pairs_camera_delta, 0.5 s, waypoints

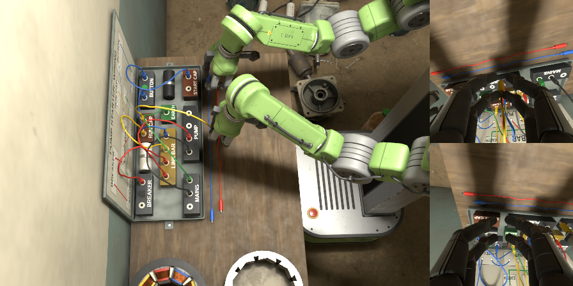R -4 -178 1263, -25 36 90, 16 93 -32, 12, tips 18 -14 147, 18 14 147, -18 14 146, -18 -14 146. L 12 -33 1217, -24 27 93, -22 92 -32, 12, tips 18 14 147, 18 -14 147, -18 -9 146, -18 9 146. Base. Camera 1274, -2 -33 -94

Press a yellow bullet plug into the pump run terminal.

R: position x=+15 y=-66 z=+30 rotation rx=+0.1 ry=+1.7 rz=+3.0 grip=-1 thumb thumb_x=+0 thumb_y=+0 thumb_z=+0 index index_x=+0 index_y=+0 index_z=+0 middle middle_x=+0 middle_y=+0 middle_z=+0 ring ring_x=+0 ring_y=+0 ring_z=+0 | L: position x=-68 y=-31 z=+49 rotation rx=+0.1 ry=+0.3 rz=+0.6 grip=+1 index index_x=+0 index_y=+0 index_z=+0 middle middle_x=+0 middle_y=+9 middle_z=-4 ring ring_x=-3 ring_y=-9 ring_z=-3 | base forward=+0 left=+0 turn_left=+0.0
